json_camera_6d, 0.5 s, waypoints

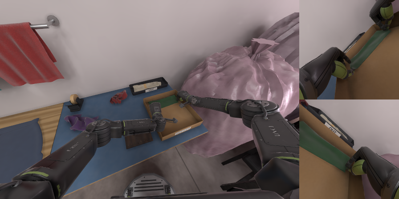R 237 0 843, -10 37 93, -37 -88 31, 0, tips 9 42 123, 17 47 124, 6 45 62, -10 43 56, -22 42 51. L 44 72 757, -12 20 97, 0 98 -20, 11, tips 15 -29 124, 15 -65 126, 6 -44 74, -10 -40 66, -21 -39 60. Base. Head -3 46. Camera 1423, 0 -69 -72
{"right": {"position": [0.237, 0.000, 0.843], "rotation": [-0.925, 0.308, -0.222, -0.366, -0.878, 0.308], "gripper": 0.000, "thumb": [0.009, 0.042, 0.123], "index": [0.017, 0.047, 0.124], "middle": [0.006, 0.045, 0.062], "ring": [-0.010, 0.043, 0.056], "little": [-0.022, 0.042, 0.051]}, "left": {"position": [0.044, 0.072, 0.757], "rotation": [0.993, 0.024, 0.119, 0.000, 0.979, -0.202], "gripper": 0.011, "thumb": [0.015, -0.029, 0.124], "index": [0.015, -0.065, 0.126], "middle": [0.006, -0.044, 0.074], "ring": [-0.010, -0.040, 0.066], "little": [-0.021, -0.039, 0.060]}, "base": [0.000, 0.000, 0.000], "head": [-0.050, 0.804]}

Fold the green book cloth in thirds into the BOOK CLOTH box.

{"right": {"position": [0.236, 0.000, 0.843], "rotation": [-0.925, 0.308, -0.221, -0.366, -0.878, 0.308], "gripper": 0.000, "thumb": [0.017, 0.062, 0.115], "index": [0.020, 0.030, 0.116], "middle": [0.006, 0.045, 0.063], "ring": [-0.010, 0.043, 0.056], "little": [-0.021, 0.042, 0.051]}, "left": {"position": [0.047, 0.094, 0.754], "rotation": [0.985, 0.042, 0.167, -0.016, 0.988, -0.155], "gripper": 0.011, "thumb": [0.015, -0.029, 0.125], "index": [0.015, -0.065, 0.126], "middle": [0.006, -0.043, 0.074], "ring": [-0.010, -0.040, 0.066], "little": [-0.021, -0.039, 0.060]}, "base": [0.000, 0.000, 0.000], "head": [-0.052, 0.804]}
